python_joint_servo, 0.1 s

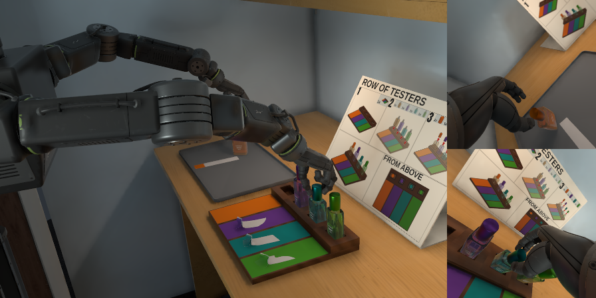R joints 90 13 -117 66 61 -49 74, 667 -57 105, 1 -4 -100, 100 -1 1, 19, tips 12 23 104, 21 55 105, 6 54 105, -9 36 47, -18 35 43. L joints 101 66 -121 80 85 -34 20, 595 440 151, 0 0 -100, -100 0 0, 39, tips 13 -14 104, 20 -65 105, 5 -66 106, -8 -33 56, -18 -33 50. Torso joints 751. Base. Camera 344 -901 604, 13 91 -39, 97 -19 -12
right.servo_j([1.576, 0.223, -2.049, 1.159, 1.065, -0.857, 1.295])
right.gripper.move(0.019)
right.move_thumb(0.012, 0.023, 0.104)
right.move_index(0.021, 0.055, 0.105)
right.move_middle(0.006, 0.054, 0.105)
right.move_ring(-0.009, 0.036, 0.047)
right.move_little(-0.018, 0.035, 0.043)
left.servo_j([1.761, 1.144, -2.111, 1.399, 1.490, -0.601, 0.355])
left.gripper.move(0.039)
left.move_thumb(0.013, -0.014, 0.104)
left.move_index(0.020, -0.065, 0.105)
left.move_middle(0.005, -0.066, 0.106)
left.move_ring(-0.008, -0.033, 0.056)
left.move_little(-0.018, -0.033, 0.050)
torso.move(0.751)
base.move(0.000, 0.000, 0.000)

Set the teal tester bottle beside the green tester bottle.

right.gripper.move(0.023)
right.move_thumb(0.013, 0.022, 0.104)
right.move_index(0.021, 0.058, 0.105)
right.move_middle(0.006, 0.056, 0.105)
right.move_ring(-0.009, 0.035, 0.047)
left.servo_j([1.691, 1.144, -2.055, 1.334, 1.690, -0.571, 0.028])
left.move_thumb(0.012, -0.013, 0.105)
left.move_middle(0.005, -0.066, 0.105)
